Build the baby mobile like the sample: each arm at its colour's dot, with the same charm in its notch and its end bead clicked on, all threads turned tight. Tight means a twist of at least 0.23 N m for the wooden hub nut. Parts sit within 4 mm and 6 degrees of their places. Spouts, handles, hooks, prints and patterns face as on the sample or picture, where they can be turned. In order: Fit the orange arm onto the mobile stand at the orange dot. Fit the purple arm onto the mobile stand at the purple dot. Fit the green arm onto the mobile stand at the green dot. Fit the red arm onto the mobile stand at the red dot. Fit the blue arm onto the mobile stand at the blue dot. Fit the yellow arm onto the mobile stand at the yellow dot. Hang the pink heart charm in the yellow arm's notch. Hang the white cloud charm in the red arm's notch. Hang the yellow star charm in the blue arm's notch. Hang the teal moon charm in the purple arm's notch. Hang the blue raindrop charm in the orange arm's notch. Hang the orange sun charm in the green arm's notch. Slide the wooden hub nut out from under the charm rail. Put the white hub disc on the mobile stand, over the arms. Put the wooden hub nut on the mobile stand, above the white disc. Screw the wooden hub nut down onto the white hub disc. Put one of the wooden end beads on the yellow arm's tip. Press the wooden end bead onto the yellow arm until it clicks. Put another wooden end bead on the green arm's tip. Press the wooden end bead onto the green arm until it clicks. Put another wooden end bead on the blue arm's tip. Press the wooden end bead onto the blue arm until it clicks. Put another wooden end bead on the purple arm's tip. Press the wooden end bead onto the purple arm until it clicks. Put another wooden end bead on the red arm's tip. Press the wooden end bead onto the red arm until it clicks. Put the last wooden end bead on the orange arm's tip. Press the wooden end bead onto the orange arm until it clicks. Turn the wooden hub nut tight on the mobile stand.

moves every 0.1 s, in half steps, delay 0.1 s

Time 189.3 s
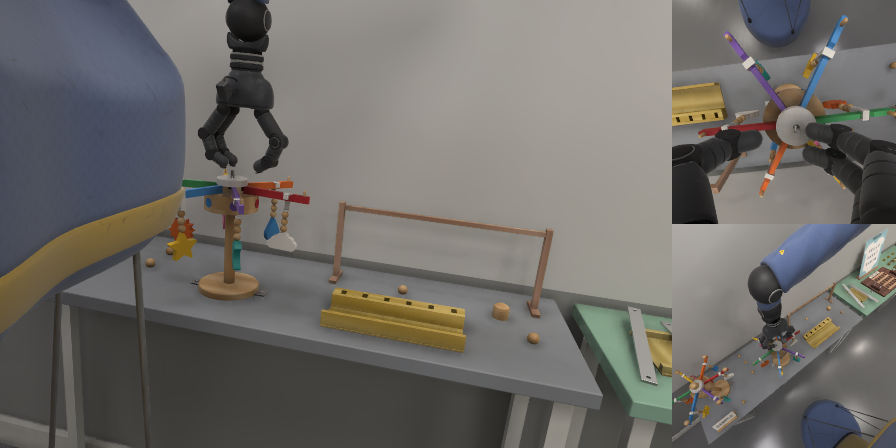C515 R461538484500600500409499541045t500465659i515533661m485532661e551410438

R613480496
R623496497t500501500
R623512499t500498502m500499500e576514436
R621530498t500502500e567520442
R617542496e563530445
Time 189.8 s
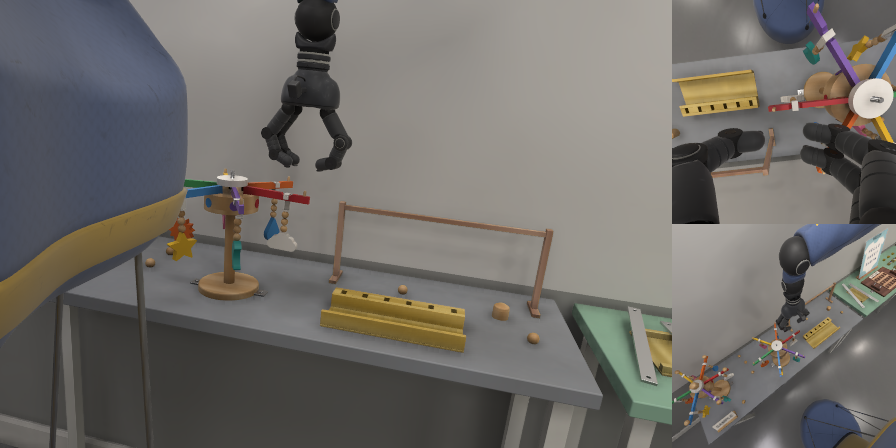C515 R489538484499600500409499541043t500466659i515531660m485531660e568410424

R615552490e561536445
R614556486
R614558486
R614558486500500498500
R614558484e547536446
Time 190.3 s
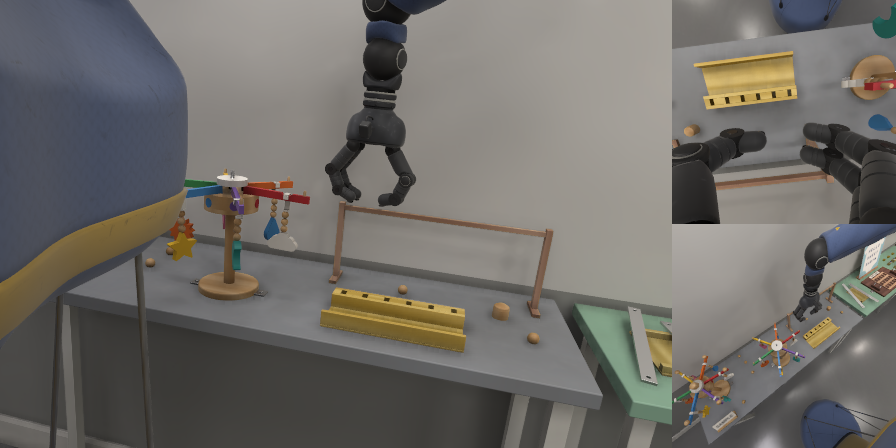C515 R521553481499600500409499541040t500468659i515531660m485530660e585419409

R614558484e541532449
R612558484e541536447
R614556484e536538451
R614556486e532538455
R614558484e528536458
